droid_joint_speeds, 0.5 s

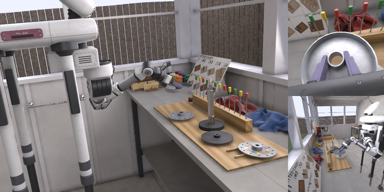R joints -94 62 74 137 134 76 -35, 709 183 1005, 82 7 -57, 9 -100 0, 38. Torso joints 636. Base. Camera 111 -1238 1376, 25 93 -26, 96 -28 -8

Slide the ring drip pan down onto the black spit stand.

[0.47, 0.33, -0.39, 0.01, -0.41, 0.17, -0.15, 0.74, 0.000, 0.000, 0.000, 0.000]
